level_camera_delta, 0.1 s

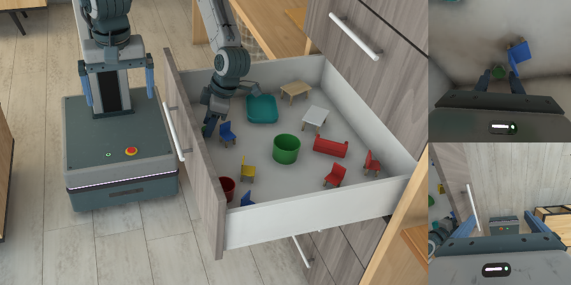R -176 526 721, 0 100 0, -96 0 -26, 110. L 5 751 895, -26 97 0, 0 0 -100, 42. Camera 1448, 2 67 74, 100 -3 0

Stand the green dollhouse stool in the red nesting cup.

R500500500 L500500501500500500497
